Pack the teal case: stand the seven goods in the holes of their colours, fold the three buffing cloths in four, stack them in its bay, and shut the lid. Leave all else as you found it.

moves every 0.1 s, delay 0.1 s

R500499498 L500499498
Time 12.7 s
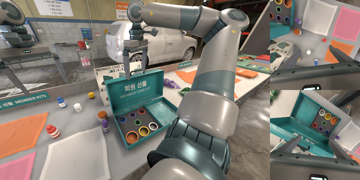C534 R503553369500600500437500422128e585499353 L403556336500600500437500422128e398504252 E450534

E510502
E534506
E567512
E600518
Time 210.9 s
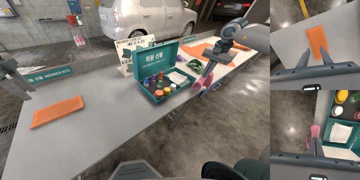C544 R616588373512599508445500583004e653536297 L378579321500600500461500592046e340533247 E493545

hold
hold
R496504505
R493509511
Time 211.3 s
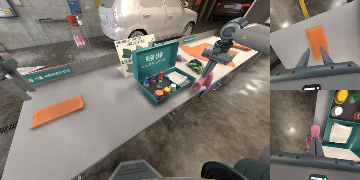C544 R615588373512599508445500583004e653536297 L378579321500600500461500592046e340533247 E493545

R489514518
R486516521
R485516523499500500500
R484515524
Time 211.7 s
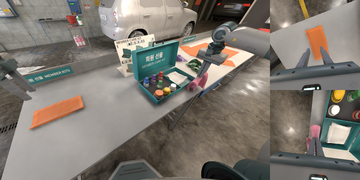C544 R611593379512599507445501583004e650536302 L378579321500600500461500592046e340533247 E493545

R484514525498501500500
R483513525498501500500
R483512526498501500500
R483511526498500500500
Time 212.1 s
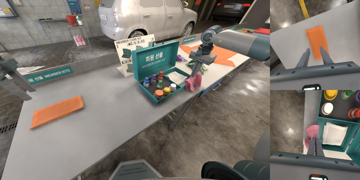C544 R605598388512599504445503584004e641537313 L378579320500600500461500592046e340533247 E493545

R482509526498500500500e472497529
R482508526498500501500
R482507526497500501500
R483508526
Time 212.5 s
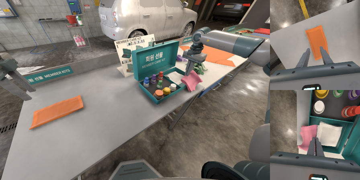C544 R600601396511599501445505584004e635536319 L378579320500600500461500592046e340533247 E493545

R483508525497500501500
R484508525498501501500
R484508524498500502500
R485510523498500502500
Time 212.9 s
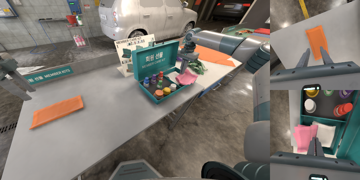C544 R594604405510599497446508584004e625537328 L378579320500600500461500592046e340533247 E493545

R486511521498500502500
R487513520498500502500
R488514519498500503500
R488514518
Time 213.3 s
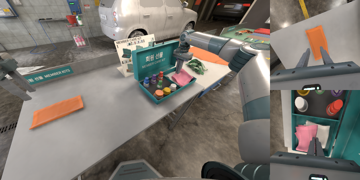C544 R590608412508600494445509583004e615540334 L378579320500600500461500592046e340533247 E493545

R489514517499500502500
R489514516
R490513514
R492511512
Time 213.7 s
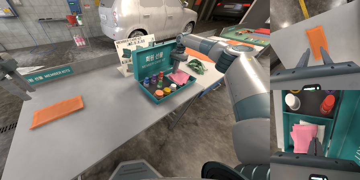C544 R585614418505600493445509583004e604544341 L378579320500600500461500592046e340533247 E493545

R495507508
hold
hold
hold
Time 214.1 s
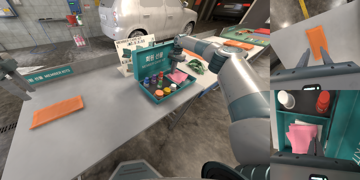C544 R584616421505600493445509583004e600545342 L378579320500600500461500592046e340533247 E493545

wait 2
R503494494500500501500
R506488489501500501500
R510482484502500502500
R512480481
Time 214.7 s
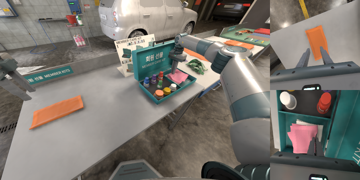C545 R585614419505600494445508583004e603544341 L378579320500600500461500592046e340533247 E493545

R513479480502500502500
R512479481
R512479481501500501500
R511478481501501501500
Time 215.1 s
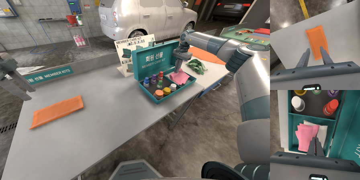C544 R589607413503600496445505583004e613541336 L378579320500600500461500592046e340533247 E493545

R511478481501501501500
R512477482501500502500
R511476483501500502500
R510476483
